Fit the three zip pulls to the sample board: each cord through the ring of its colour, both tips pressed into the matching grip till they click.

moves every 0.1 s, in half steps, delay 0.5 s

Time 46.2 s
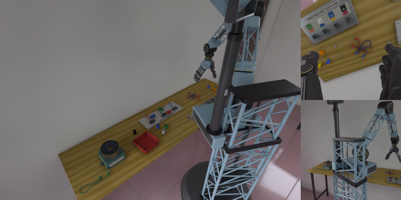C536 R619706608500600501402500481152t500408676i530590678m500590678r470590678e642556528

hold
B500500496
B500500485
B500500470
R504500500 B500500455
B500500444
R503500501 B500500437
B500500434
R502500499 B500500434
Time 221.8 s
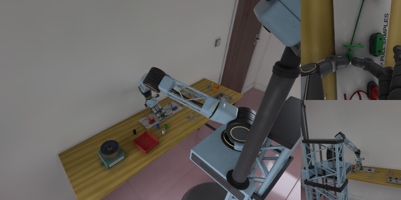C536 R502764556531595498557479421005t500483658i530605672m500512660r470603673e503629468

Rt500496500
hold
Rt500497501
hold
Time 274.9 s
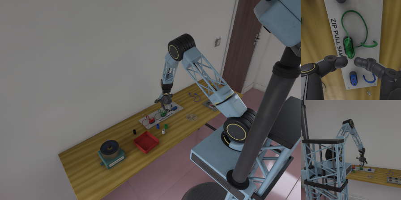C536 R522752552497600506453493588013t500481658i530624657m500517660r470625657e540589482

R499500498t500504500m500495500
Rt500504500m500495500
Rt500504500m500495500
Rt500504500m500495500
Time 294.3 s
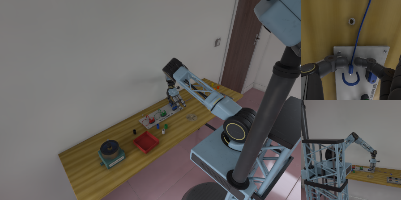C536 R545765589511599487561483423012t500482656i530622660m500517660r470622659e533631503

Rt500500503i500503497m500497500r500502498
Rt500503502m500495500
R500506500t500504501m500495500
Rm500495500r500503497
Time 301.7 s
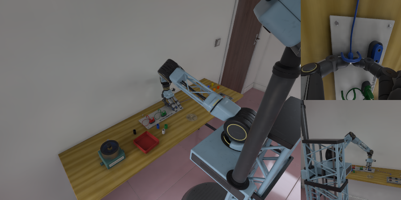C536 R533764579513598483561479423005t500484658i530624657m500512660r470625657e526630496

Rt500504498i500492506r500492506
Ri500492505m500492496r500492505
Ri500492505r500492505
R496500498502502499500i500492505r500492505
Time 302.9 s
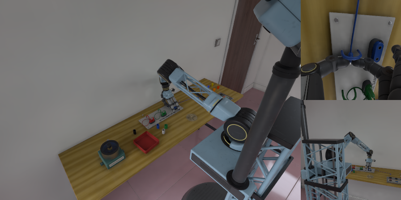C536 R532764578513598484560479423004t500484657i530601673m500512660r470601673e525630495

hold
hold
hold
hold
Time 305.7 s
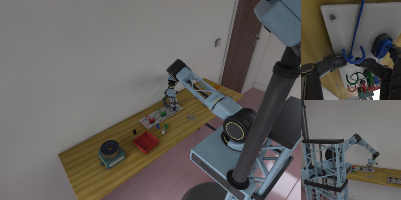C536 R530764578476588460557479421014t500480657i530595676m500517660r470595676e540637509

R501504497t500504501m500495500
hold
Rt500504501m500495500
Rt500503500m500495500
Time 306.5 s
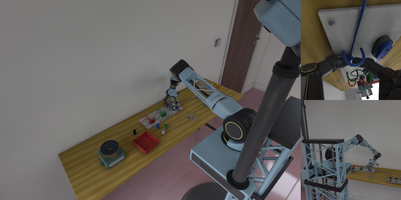C536 R530763579471586457557479420005t500484657i530623658m500513660r470623658e546639513

R495496496i500492506r500492506
R491488494i500492506r500493505
R487478492
R490476492t500502499i500495504r500496502
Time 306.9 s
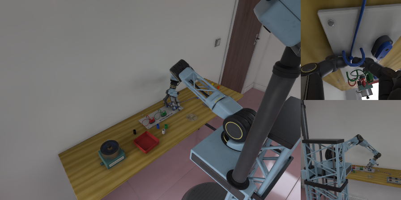C536 R530764578471586457557479420005t500484657i530623658m500512660r470622659e546639513

R491480494
R495488496
hold
hold
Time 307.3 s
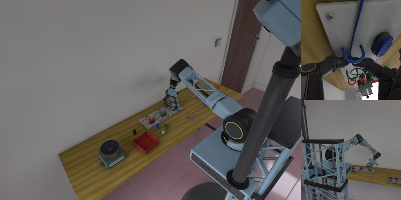C536 R529762577471586457557479420005t500484658i530614665m500511660r470614666e545638512

hold
hold
hold
hold
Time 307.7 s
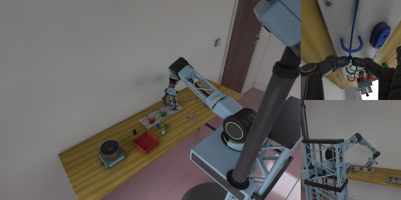C536 R527758576471586457557479420005t500484658i530611668m500511660r470610667e544634511

hold
hold
hold
hold
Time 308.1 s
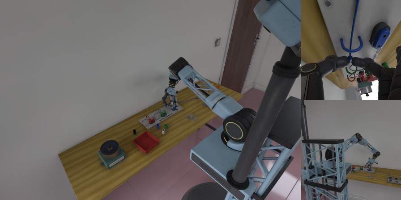C536 R527758576471586457557479420005t500484658i530611668m500511660r470610667e544634511

R498486494509488499500t500503498
R497470488518474498500t500505497i500498501m500493497r500497502
R493450478529456498500t500507496i500495503m500490495r500496503
R493440474536440496500t500508495i500493504m500488493r500494504
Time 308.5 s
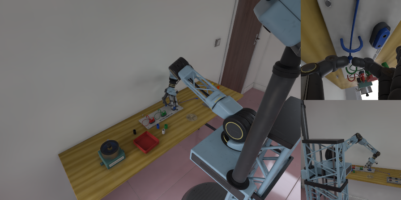C536 R527758576471586457557479420005t500484658i530611668m500511660r470610667e544634511

R491444472534426502500t500509495i500492505m500486492r500493504e456416428
R491458475529416508500t500511494i500492504m500484490r500492504e476430444
R491476482523414514500t500512493i500493503m500482489r500492504e497444466
R490482485519414519500t500513492m500480487r500494503e511452481
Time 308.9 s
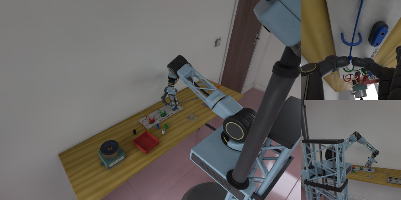C536 R527755575477589462567486427005t500484658i530609669m500512660r470609668e541629507

R490488485516414518500i500496502r500495503
R492488484515414516500t500513492m500479487
R492488484515412516500
R490486485517410515500
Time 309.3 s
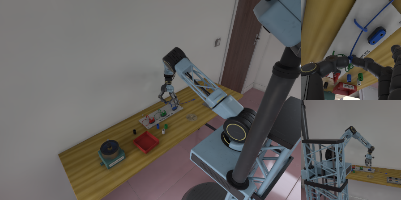C536 R525745570490597476596503473004t500484658i530600674m500512660r470601673e533611494

R489488483517408515500
R488488482516406514500
R492488484518404512500
R489486483518404510500
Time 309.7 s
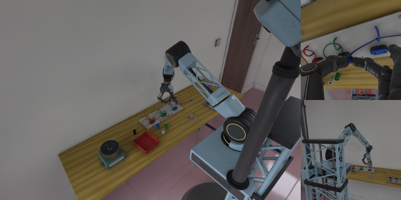C536 R523742566491598482592515537004t500484658i530596676m500512661r470596676e537601490

R492488484518408510500
R496492486516414514500
R510500493509436521500e565482522
R525510503499466532500e577498541
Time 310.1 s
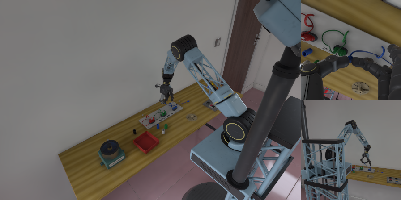C536 R521740563490599489544514589004t500484658i530595676m500511661r470595676e544592489

R533516510492488539500e588512555
R539518513487496542500e593526563
R542518513484500546500e595538565
R543520515484502549500e590552566
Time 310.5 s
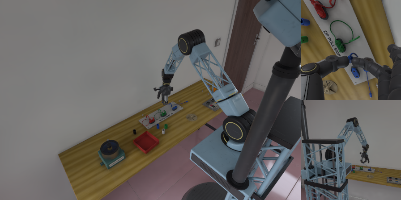C536 R520738560487599495479502598004t500484658i530595676m500511661r470595676e554585489

R547522517483502554500e586570570
R550524518480502561500e578594576
R547526517480502561500e578608573
R541528516481502555500
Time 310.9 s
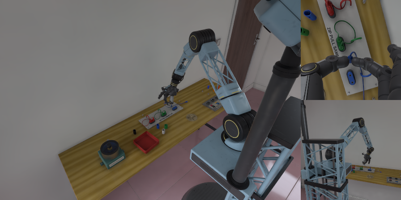C536 R526740562462592487467500595004t500484658i530595676m500511661r470595676e571587499

R529526512486502540500
R518526505493502522500e555562529
R504518500t500512493i500499500m500481489r500499500e530530514
R502508499t500511494m500483490
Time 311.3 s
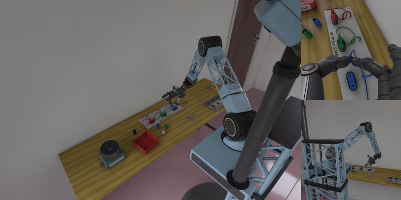C536 R535745565430568477467499595004t500484658i530595676m500511661r470595676e588600513

R501502502498502501500t500507496i500497501m500489494r500497501
Ri500499501r500499501
Rr500502500
Rr500513494
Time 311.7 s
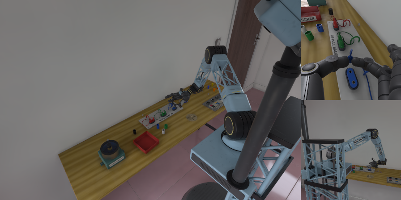C536 R540750566417548472468499595004t500484658i530595676m500511661r470595676e602618523

hold
Rr500512493
Rr500512492
Ri500500499r500512492
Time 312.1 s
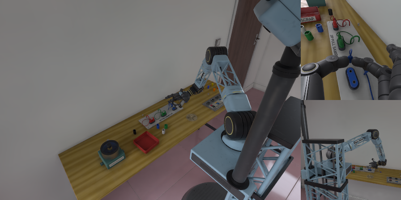C536 R540750567416547473469499595004t500484658i530593677m500511661r470593677e604620524

Rr500512492
Rr500511491
Ri500501500r500509492
hold
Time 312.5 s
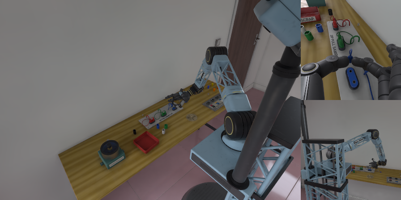C536 R540750567416547473469499595004t500484658i530593677m500511661r470606670e604620524

hold
R507504503
R514510507499500498500
R518514510
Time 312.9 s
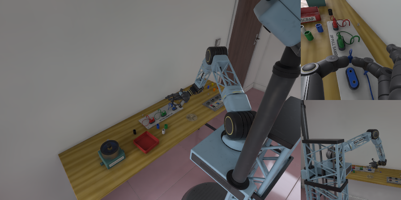C536 R540750567416547473469499595004t500484658i530593676m500511661r470621661e604620524

R515516509
R509514506
R504510502
R500506500
hold
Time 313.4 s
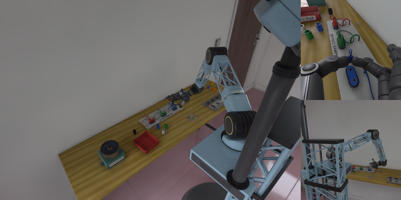C536 R541751567416547472469500595004t500484658i530594677m500511661r470620661e605621524

hold
hold
hold
R499502498
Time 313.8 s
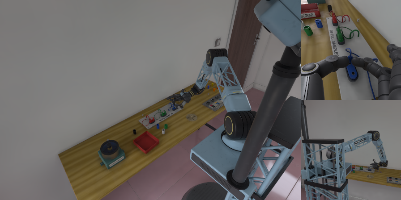C536 R544754569416547472469500595004t500484658i530594677m500511661r470621661e606624525

hold
R500502500
R500502500
R500504500
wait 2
